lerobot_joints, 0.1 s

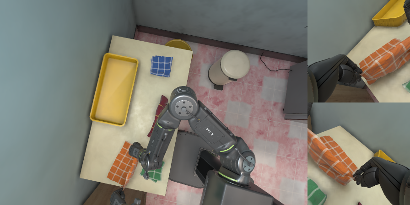R joints 111 32 -126 125 58 -62 106, 450 -82 93, -13 4 -99, 99 -3 -14, 0, tips 14 44 101, 19 47 107, 3 36 104, -11 38 102, -23 40 92. L joints 109 46 -124 124 56 -53 86, 471 126 100, -10 -7 -99, -98 15 9, 0, tips 11 -45 101, 19 -42 106, 2 -39 106, -11 -38 102, -23 -40 92. Torso joints 661. Base. Camera 418 -282 995, 2 -7 -100, -96 -27 0
{"right_j1.pos": 111.3, "right_j2.pos": 31.8, "right_j3.pos": -125.7, "right_j4.pos": 124.8, "right_j5.pos": 58.4, "right_j6.pos": -62.0, "right_j7.pos": 106.0, "right_grip.pos": 0, "right_thumb_x.pos": 13.7, "right_thumb_y.pos": 43.8, "right_thumb_z.pos": 101.3, "right_index_x.pos": 19.0, "right_index_y.pos": 46.8, "right_index_z.pos": 106.8, "right_middle_x.pos": 3.5, "right_middle_y.pos": 36.0, "right_middle_z.pos": 104.3, "right_ring_x.pos": -10.7, "right_ring_y.pos": 38.1, "right_ring_z.pos": 102.3, "right_little_x.pos": -23.3, "right_little_y.pos": 40.2, "right_little_z.pos": 91.9, "left_j1.pos": 109.4, "left_j2.pos": 45.6, "left_j3.pos": -124.3, "left_j4.pos": 124.2, "left_j5.pos": 55.7, "left_j6.pos": -53.4, "left_j7.pos": 85.7, "left_grip.pos": 0, "left_thumb_x.pos": 10.6, "left_thumb_y.pos": -45.1, "left_thumb_z.pos": 101.1, "left_index_x.pos": 18.7, "left_index_y.pos": -42.3, "left_index_z.pos": 105.6, "left_middle_x.pos": 1.9, "left_middle_y.pos": -39.1, "left_middle_z.pos": 106.1, "left_ring_x.pos": -10.7, "left_ring_y.pos": -37.9, "left_ring_z.pos": 102.1, "left_little_x.pos": -23.4, "left_little_y.pos": -39.7, "left_little_z.pos": 92.0, "t1.pos": 661.1, "forward.pos": 0.0, "left.pos": 0.0, "turn_left.pos": 0.0}

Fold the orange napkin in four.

{"right_j1.pos": 110.5, "right_j2.pos": 30.7, "right_j3.pos": -126.5, "right_j4.pos": 120.1, "right_j5.pos": 62.7, "right_j6.pos": -59.0, "right_j7.pos": 101.2, "right_grip.pos": 0, "right_thumb_x.pos": 16.3, "right_thumb_y.pos": 62.8, "right_thumb_z.pos": 89.6, "right_index_x.pos": 15.8, "right_index_y.pos": 26.1, "right_index_z.pos": 97.5, "right_middle_x.pos": 4.2, "right_middle_y.pos": 30.6, "right_middle_z.pos": 100.8, "right_ring_x.pos": -10.7, "right_ring_y.pos": 38.8, "right_ring_z.pos": 102.2, "right_little_x.pos": -23.1, "right_little_y.pos": 41.0, "right_little_z.pos": 91.9, "left_j1.pos": 108.6, "left_j2.pos": 43.1, "left_j3.pos": -124.7, "left_j4.pos": 118.4, "left_j5.pos": 62.6, "left_j6.pos": -51.0, "left_j7.pos": 80.1, "left_grip.pos": 0, "left_thumb_x.pos": 16.5, "left_thumb_y.pos": -64.1, "left_thumb_z.pos": 89.6, "left_index_x.pos": 15.6, "left_index_y.pos": -23.9, "left_index_z.pos": 96.5, "left_middle_x.pos": 4.7, "left_middle_y.pos": -29.3, "left_middle_z.pos": 100.7, "left_ring_x.pos": -10.7, "left_ring_y.pos": -38.6, "left_ring_z.pos": 102.0, "left_little_x.pos": -23.4, "left_little_y.pos": -40.5, "left_little_z.pos": 92.0, "t1.pos": 661.3, "forward.pos": 0.1, "left.pos": -0.2, "turn_left.pos": 0.0}
